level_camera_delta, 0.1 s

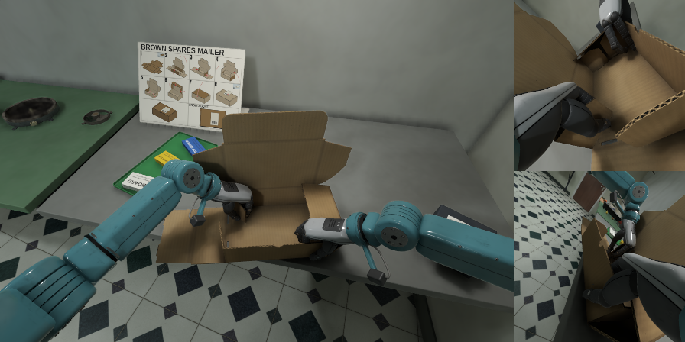R 129 554 294, -12 99 7, -87 -14 46, 7, tips 27 35 125, 26 55 127, 5 58 123. L -46 561 398, 3 100 5, -92 5 -40, 0, tips 19 -39 124, 22 -55 125, 5 -50 123. Base. Head 0 45. Camera 1379, 0 70 71, 100 0 0

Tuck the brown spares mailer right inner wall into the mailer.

R500501501500500500493t491524492i493481493m500500500 L498513500500500501500t498490497i499509496m499501500 B500500500 E500500
